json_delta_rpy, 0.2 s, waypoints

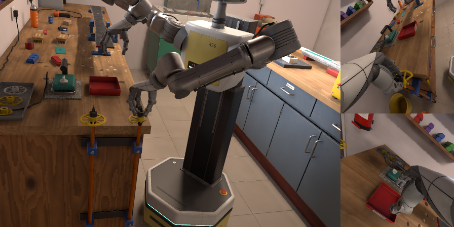R 429 -281 1057, 0 0 -100, 86 -50 0, 63, tips 12 11 134, 25 90 135, 6 91 135, -11 91 131. L 595 72 954, 0 0 -100, -10 99 0, 18, tips 16 -33 134, 25 -67 135, 6 -69 135, -11 -63 131. Base. Camera 1332 740 1450, -72 -53 -44, -64 76 14

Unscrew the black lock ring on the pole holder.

{"right": {"position": {"x": -0.3, "y": 0.2, "z": 0.2}, "rotation": {"roll": -0.1, "pitch": 0.0, "yaw": 0.0}, "thumb": {"thumb_x": 0.2, "thumb_y": 0.5, "thumb_z": 0.1}, "index": {"index_x": 0.0, "index_y": 0.2, "index_z": 0.0}, "middle": {"middle_x": 0.0, "middle_y": -0.1, "middle_z": 0.0}, "ring": {"ring_x": 0.0, "ring_y": -0.5, "ring_z": 0.0}}, "left": {"position": {"x": 0.4, "y": 0.1, "z": 0.2}, "rotation": {"roll": 0.0, "pitch": 0.1, "yaw": -1.5}, "grip": 0.05, "thumb": {"thumb_x": 0.0, "thumb_y": -0.5, "thumb_z": 0.0}, "index": {"index_x": 0.6, "index_y": 0.5, "index_z": 0.0}, "middle": {"middle_x": 0.6, "middle_y": 0.5, "middle_z": 0.0}, "ring": {"ring_x": 0.0, "ring_y": -0.3, "ring_z": 0.0}}}
